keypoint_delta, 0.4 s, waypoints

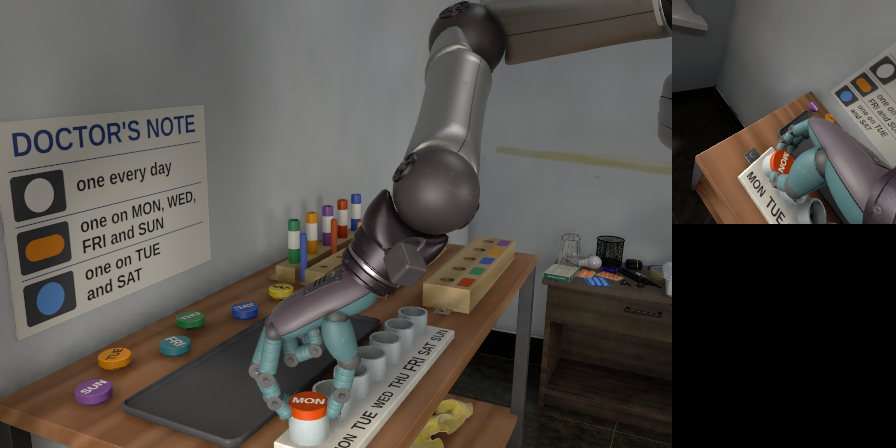R -28 315 558, -1 100 0, -100 -1 8, 30, tips 16 22 124, 23 66 124, 6 68 123, -10 43 56, -22 42 51. Base. Camera 362, 0 24 97, 100 0 0

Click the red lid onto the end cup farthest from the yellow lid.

R501505501487500502518501500t505544481i497482494m499480493r500499500l501499500 B500500500
